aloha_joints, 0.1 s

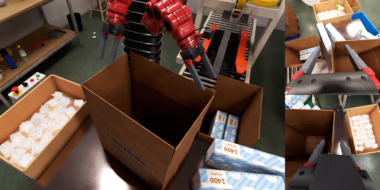R joints 8 32 -36 6 -26 -35 71, 636 197 1283, 54 -4 -84, -22 -97 -9, 51. L joints 61 20 -32 18 -69 -34 -151, 592 592 1286, 19 65 -74, 97 -22 6, 80. Torso joints 886. Camera 1112 584 1731, -60 -28 -75, -43 90 0
[1.065, 0.347, -0.563, 0.315, -1.201, -0.590, -2.631, 1.00, 0.135, 0.558, -0.633, 0.113, -0.448, -0.605, 1.231, 0.64, 0.886]

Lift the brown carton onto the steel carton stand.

[1.061, 0.343, -0.562, 0.316, -1.204, -0.587, -2.632, 1.00, 0.138, 0.556, -0.636, 0.110, -0.453, -0.601, 1.236, 0.64, 0.886]
